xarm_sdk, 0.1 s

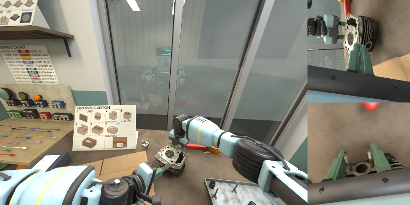R 663 -220 38, 1 1 -100, -74 -67 -1, 47. L 476 -69 138, 56 -68 -47, -32 35 -88, 1. Base. Head -7 23. Camera 204 -11 569, 91 -12 -39, -13 -99 0
right.set_servo_cartesian([663.1, -220.4, 38.5, -179.2, 0.2, -47.8])
right.set_gripper_position(360)
left.set_servo_cartesian([476.3, -68.9, 137.8, -118.3, -1.0, -140.2])
left.set_gripper_position(6)
base.move(0.0, 0.0, 0.0)
head.move(-7.4, 23.1)

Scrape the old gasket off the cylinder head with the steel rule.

right.set_servo_cartesian([664.2, -221.1, 38.7, -179.2, 0.1, -47.5])
right.set_gripper_position(283)
left.set_servo_cartesian([506.3, -100.6, 147.2, -121.6, -1.3, -140.1])
left.set_gripper_position(0)
base.move(0.2, -0.1, 0.0)
head.move(-7.3, 23.1)
